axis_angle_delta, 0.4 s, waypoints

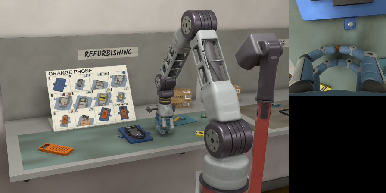R 569 -414 5, 0 0 -100, 46 -89 1, 7, tips 18 -12 131, 18 11 131, -18 6 129, -18 -6 129. Base. Camera 437 1169 661, 14 -95 -29, -99 -14 1

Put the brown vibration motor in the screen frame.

position: 1.8 1.6 4.1; rotation: -0.82 -0.56 0.14 6.0; gripper: 0.0; thumb: 0.0 0.7 -0.3; index: 0.0 -1.0 -0.4; middle: 0.0 -0.7 -0.4; ring: 0.0 0.7 -0.3
base: 0.0 0.0 0.0
